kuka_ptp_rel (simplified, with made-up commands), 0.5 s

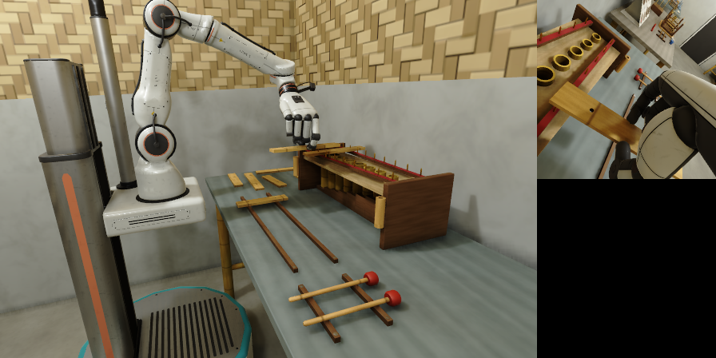R joints -5 5 112 -64 84 84, 534 -99 226, -1 -1 -100, 4 -100 1, 18, tips 24 39 155, 24 94 156, 9 64 89, -14 61 79, -31 59 72. Torso joints 418. Base. Camera 111 -1031 434, 28 91 -29, 95 -31 -4

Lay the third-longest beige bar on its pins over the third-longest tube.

PTP_REL {A1 -3.17, A2 18.28, A3 -25.14, A4 -1.74, A5 10.22, A6 -5.25}
GRIP(3.2)
